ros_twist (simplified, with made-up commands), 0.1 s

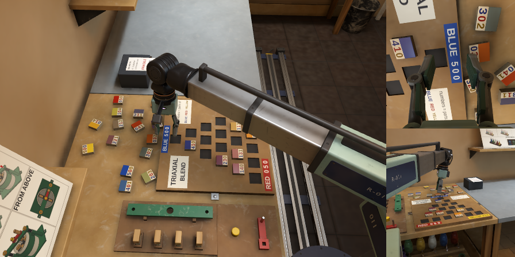R 702 -366 68, 1 21 -98, 100 -9 0, 46. Base. Camera 595 210 842, 2 -60 -80, -100 -3 0

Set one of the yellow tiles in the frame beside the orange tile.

twist: {linear: {x: 0.223, y: -0.055, z: -0.001}, angular: {x: -0.17, y: 0.04, z: -0.25}}
gripper: {position: 0.046}
cmd_vel: {linear: {x: 0.000, y: 0.000}, angular: {z: 0.00}}
